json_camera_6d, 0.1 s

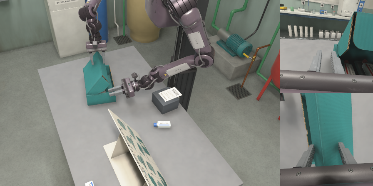R -241 -181 1506, 2 84 55, -98 13 -17, 55. L -158 -3 1423, -96 27 -11, -27 -71 66, 20. Base. Camera 1118, 3 -71 -70
{"right": {"position": [-0.241, -0.181, 1.506], "rotation": [0.213, 0.529, -0.822, -0.977, 0.135, -0.166], "gripper": 0.055}, "left": {"position": [-0.158, -0.003, 1.423], "rotation": [-0.098, -0.657, -0.748, -0.270, -0.706, 0.655], "gripper": 0.020}, "base": [0.000, 0.000, 0.000]}

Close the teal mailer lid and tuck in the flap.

{"right": {"position": [-0.231, -0.172, 1.519], "rotation": [0.233, 0.524, -0.819, -0.966, 0.029, -0.256], "gripper": 0.054}, "left": {"position": [-0.151, 0.021, 1.374], "rotation": [-0.096, -0.657, -0.748, -0.269, -0.706, 0.655], "gripper": 0.020}, "base": [0.000, 0.000, 0.000]}
